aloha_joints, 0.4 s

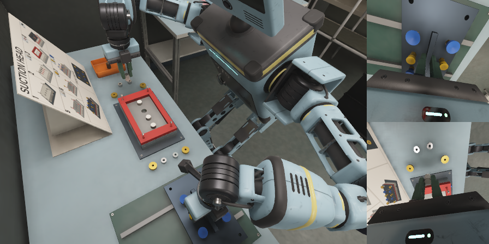R joints 138 38 -86 105 -76 99 -22, 492 -163 105, 0 0 -100, -100 -1 0, 17. L joints 135 67 -94 108 96 -95 -48, 485 368 38, 0 1 -100, -100 0 0, 12. Torso joints 305. Base. Camera 627 440 589, -34 -50 -79, -86 50 6
[2.359, 1.167, -1.645, 1.888, 1.676, -1.658, -0.844, 0.11, 2.404, 0.662, -1.510, 1.825, -1.328, 1.724, -0.389, 0.15, 0.305, 0.000, 0.000, 0.000]

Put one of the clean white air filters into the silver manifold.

[2.364, 1.168, -1.642, 1.890, 1.679, -1.663, -0.842, 0.00, 2.430, 0.407, -1.509, 1.697, -1.302, 1.707, -0.262, 0.10, 0.303, 0.000, 0.000, 0.000]
